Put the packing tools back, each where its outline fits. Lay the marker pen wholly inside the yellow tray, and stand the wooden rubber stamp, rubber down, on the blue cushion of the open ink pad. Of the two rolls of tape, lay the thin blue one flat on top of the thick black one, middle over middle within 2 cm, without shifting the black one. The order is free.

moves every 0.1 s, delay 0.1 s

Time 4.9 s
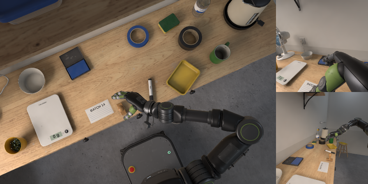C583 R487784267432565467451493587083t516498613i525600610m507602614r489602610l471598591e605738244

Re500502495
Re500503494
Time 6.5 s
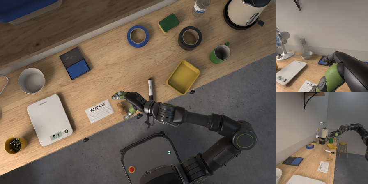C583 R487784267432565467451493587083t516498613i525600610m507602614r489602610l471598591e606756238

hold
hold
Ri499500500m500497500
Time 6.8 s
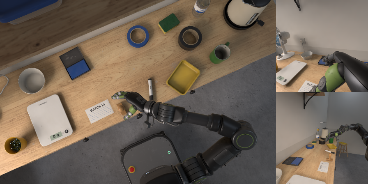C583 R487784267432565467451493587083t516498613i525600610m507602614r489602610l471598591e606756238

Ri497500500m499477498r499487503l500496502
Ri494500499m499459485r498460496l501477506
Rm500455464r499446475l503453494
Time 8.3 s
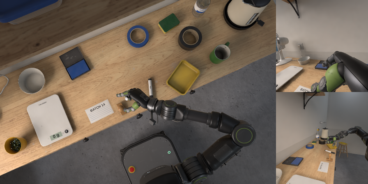C583 R489795273421557475455476586038t516514614i517585613m506550571r488546564l474544558e610768241

R501512511498486498500t500501500e463434500
R502509512497484496500t500499500i500501500e451433499
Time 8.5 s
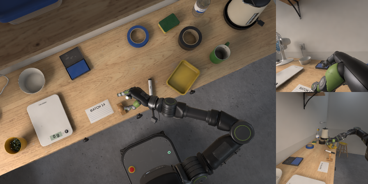C583 R489800275422555470450474583036t516515614i517583613m506550571r488546564l474544558e608765242

R502508510496483495500t501510499i501492501m500500499r500500499l500500499
R501508507495482494500t500502500i499500500m500499500r500499500l500501500
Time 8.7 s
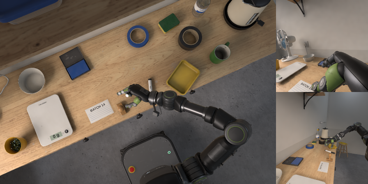C583 R490802277427556461441477578035t516515614i517583613m506550571r488546563l474544558e598750241

R500509506495481494500i499501500r500500501
R499509506495481494500r500500501l500500501
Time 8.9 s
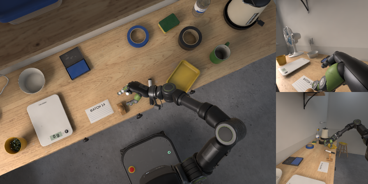C583 R490803279435557450431482570029t517520613i517579613m506550570r488546563l474544557e589745242

R498509506495481494500
R499509506495482494500
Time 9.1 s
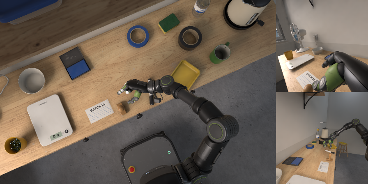C583 R491805280444558440422488561032t516518614i517582613m506550571r488546564l474544558e581744246

R499509506495482495500
R499508505495482495500
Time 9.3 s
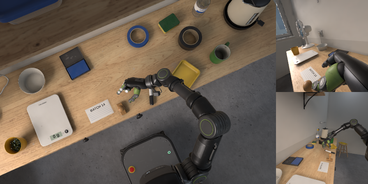C583 R491807281455558432414493551033t516517614i517583613m506550571r488546564l474544558e574746249

R499506503496487496500
R499503501498494498500
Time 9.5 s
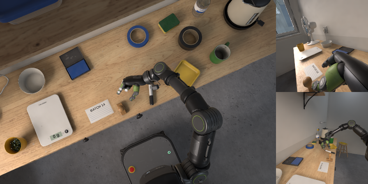C583 R491809282466556425408498539033t516517614i517583613m506550571r488546564l474544558e568750253

hold
hold
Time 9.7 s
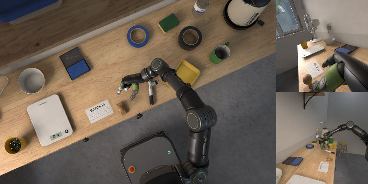C583 R491810283472555422406501534033t516517614i517583613m506550571r488546564l474544558e566752254

hold
hold
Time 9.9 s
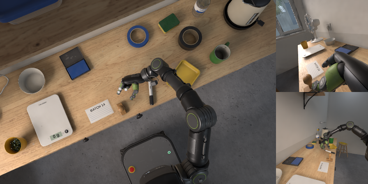C583 R491810283472555422406501534033t516517614i517583613m506550571r488546564l474544558e565752254

hold
R499499498
hold
R499498498
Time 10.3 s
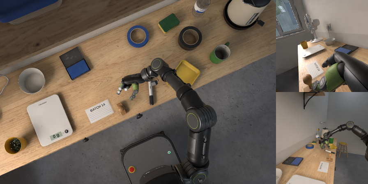C583 R491810283472555422406500534033t516517614i517583613m506550571r488546564l474544558e566752254

hold
hold
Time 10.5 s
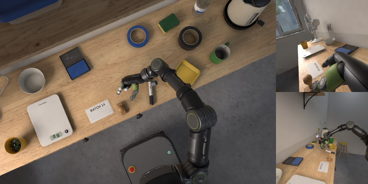C583 R491810283471555422406500535033t516517614i517583613m506550571r488546564l474544558e566752254

hold
R497505492
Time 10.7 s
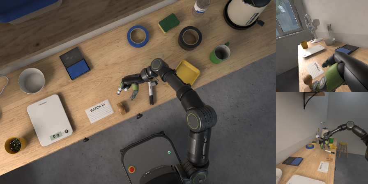C583 R491810283471556422406500535033t516517614i517583613m506550571r488546564l474544558e566752254

R494510484501499500500
R492513479
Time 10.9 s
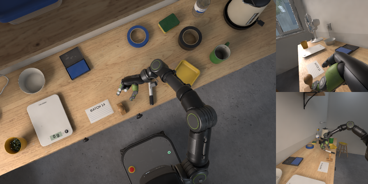C583 R490811281472555422406500534033t516517614i517583613m506550571r488546564l474544558e566752254

R492514478500499500500
R492515479
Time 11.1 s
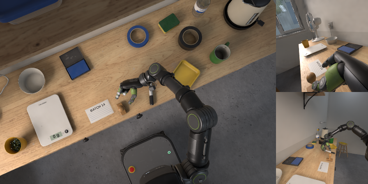C583 R489814277472556422406500534033t516517614i517583613m506550571r488546564l474544558e566751254

R493514480
R494511483
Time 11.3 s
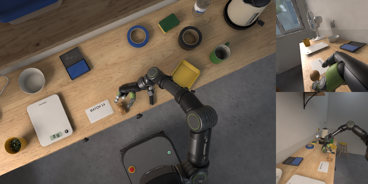C583 R487817273472556422406500533033t516517614i517583613m506550571r488546564l474544558e566751254

R495509486
R497505492
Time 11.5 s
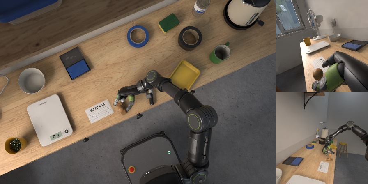C583 R487819270472555421406500533033t516517614i517583613m506550571r488546564l474544558e566751254

hold
hold
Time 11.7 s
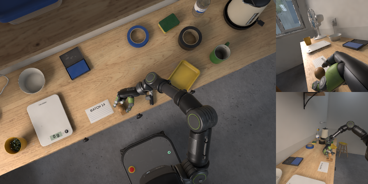C583 R486820268472556422406500533033t516517614i517583613m506550571r488546564l474544558e566752254

Rt500504500i500497500
Rt500510500i501492501
Rt500513500i501490501
Rt500512500i501492500
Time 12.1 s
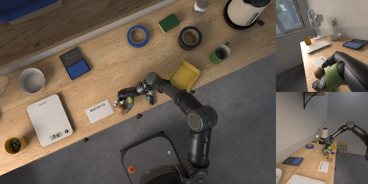C583 R486820268472556422406500533028t516520614i517579613m506549571r488546564l474544558e566752254

Rt500507500i501491500m500501500
Rt500500499i500499500
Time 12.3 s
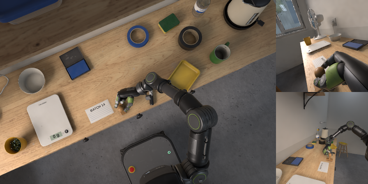C583 R486820268472556422406500533019t516527614i518575613m506549571r488546564l474544558e566752254

Rt500505498i500496500m500500499r500500499l500500499
Rt501510497i501492499m500500497r500500497l501500498
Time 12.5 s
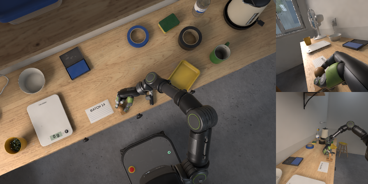C583 R486820268472556422406500533016t516528614i518572613m506550571r488546564l474544558e566752254

Rt501511497i501490499
Rt502511497m500500497l501500498
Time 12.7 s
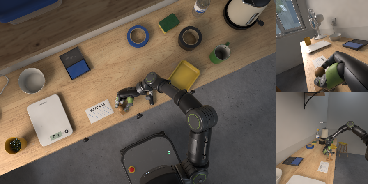C583 R486820268472556422406500533015t516529613i518571613m506550570r488546563l474544558e566752254

R499498499m500500497r500500498l501500498
R499492499500501500500r500500498e500494496
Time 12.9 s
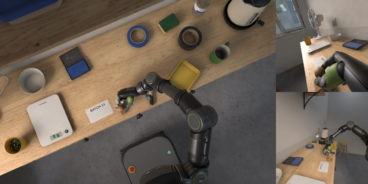C583 R486820268472556422406500533015t516529613i518571613m506550568r488546561l475544556e566752254

R499484499500504500500m500500497r500500498l500500498e503488492
R497476502500510500500
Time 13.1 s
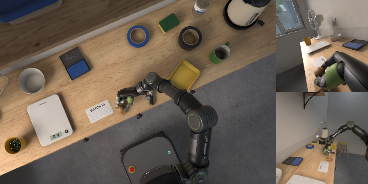C583 R486819269472556422406500534015t516529613i518570613m506550566r488546560l475544555e566751253

R493473505501516500500m500500498r500500498l500500498
R485478512501519500500m500500498r500500498l500500498
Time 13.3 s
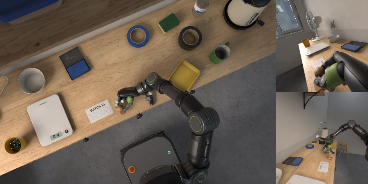C583 R485815269467556423408500539015t516529613i518570613m506550564r488546559l475544554e568747251

R479487518500520500500
R474494522500520500500m500500498r500500498
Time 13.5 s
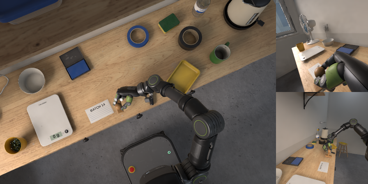C583 R483810271458556429414500551015t516529613i518570613m506550564r488546558l475544553e570744248

R472496524500520500500
R473498523500520500500
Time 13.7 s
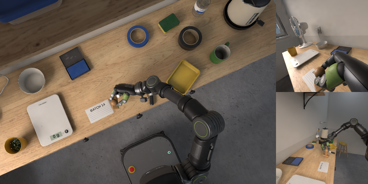C583 R477809276448556435422500562015t516529613i518570613m506550563r488546557l475544552e570744248

R473498523500521500500
R472498523501521501500
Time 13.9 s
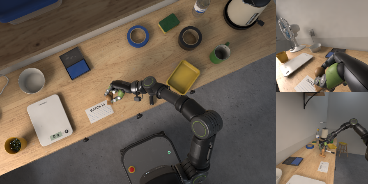C583 R472808281440556442431500572015t516529613i518570613m506550562r488546556l475544552e568744249

R472498522501521501500e496513510
R476499520501518500500e500518513
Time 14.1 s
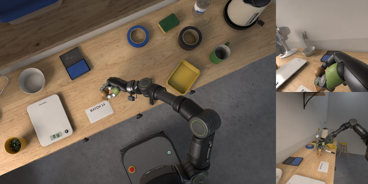C583 R466808286432556452442500582015t516529613i518570613m506550562r488546556l475544552e567746250

R478499516500516500500e509532520
R479499515500515500500
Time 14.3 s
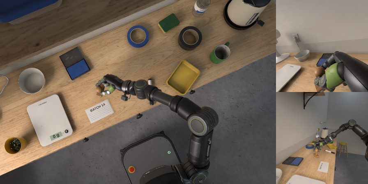C583 R461808290427556461453500588015t516529613i518570613m506550562r488546556l475544552e566749252

R479498520500517500500
R478496526501520500500
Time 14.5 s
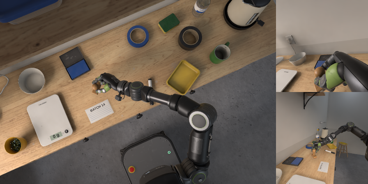C583 R457808292424556466459500591015t516529613i518570613m506550562r488546556l475544552e569758257

R474496526501522501500
R471496523501522501500
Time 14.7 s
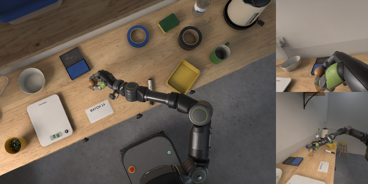C583 R452808299420556478474500597015t516529613i518570613m506550562r488546556l475544552e567766260

R470497523501521501500
R471498523501521501500
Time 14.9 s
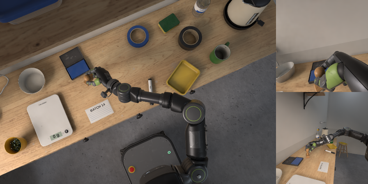C583 R446807304418556491489500599015t516529613i518570613m506550562r488546556l475544552e561770261

R471501522500521500500
R472503520500521500500
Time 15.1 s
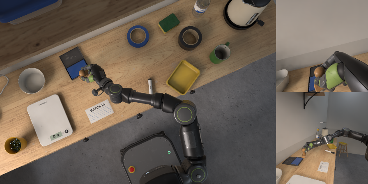C583 R442807308417556499499500600015t516529613i518570613m506550562r488546556l475544552e552771260

R478508515501519500500
R485512510501515501500
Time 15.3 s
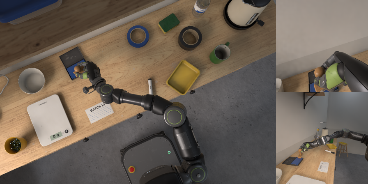C583 R435808314418556514517500599015t516529613i518570613m506550562r488546556l475544552e542773257

R493508505501509501500
hold
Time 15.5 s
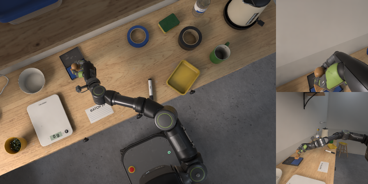C583 R432809316420556521525500597015t516529613i518570613m506550562r488546556l475544552e534776254

hold
hold
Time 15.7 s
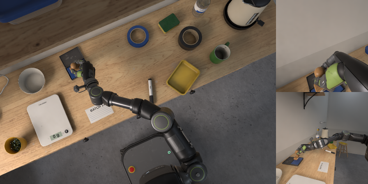C583 R431811317421555525530500595015t516529613i518570613m506550562r488546556l475544552e532777253

R499501498t503510497r500501499l500501499
R499507499
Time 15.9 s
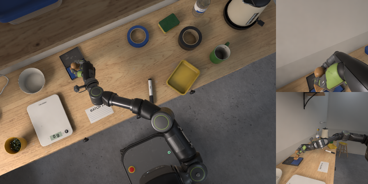C583 R431811317421555526530500595015t516529613i518570613m506550562r488546556l475544552e532777253

R499512499
R500514500
